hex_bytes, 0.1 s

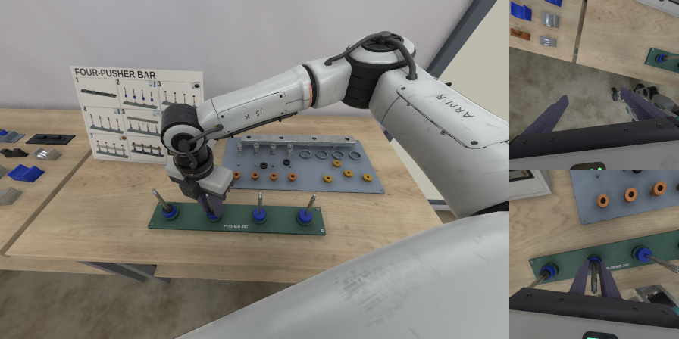R -111 434 229, 0 100 0, 93 0 -37, 24. L -526 223 74, 0 100 0, 94 0 34, 128. Base. Head -20 50. Camera 479, 0 77 64, 100 0 0

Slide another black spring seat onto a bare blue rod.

800800800800800800B30800800800800800800000800800800800800
